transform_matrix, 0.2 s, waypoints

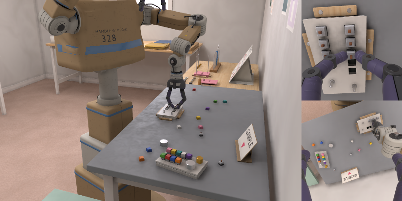R 283 27 1356, 0 0 -100, 0 100 0, 126, tips 0 -74 146, 0 74 147. L 306 178 877, 0 1 -100, 94 33 0, 10, tips 0 13 146, 0 -14 147. Base. Camera 1047 -897 1378, -61 72 -34, 77 64 -1
right matrix: -1.000 0.000 -0.002 0.283 0.000 1.000 -0.001 0.027 0.002 -0.001 -1.000 1.356; gripper: 0.126; thumb: 0.000 -0.074 0.146; index: 0.000 0.074 0.147
left matrix: -0.330 0.944 -0.002 0.306 0.944 0.330 0.007 0.178 0.007 0.000 -1.000 0.877; gripper: 0.010; thumb: 0.000 0.013 0.146; index: 0.000 -0.014 0.147
base: 0.000 0.000 0.000

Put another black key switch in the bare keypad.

right matrix: -1.000 0.000 -0.002 0.283 0.000 1.000 0.000 0.028 0.002 0.000 -1.000 1.355
left matrix: -0.330 0.944 0.000 0.307 0.944 0.330 0.006 0.178 0.006 0.002 -1.000 0.874; gripper: 0.000; thumb: 0.000 0.009 0.145; index: 0.000 -0.009 0.145
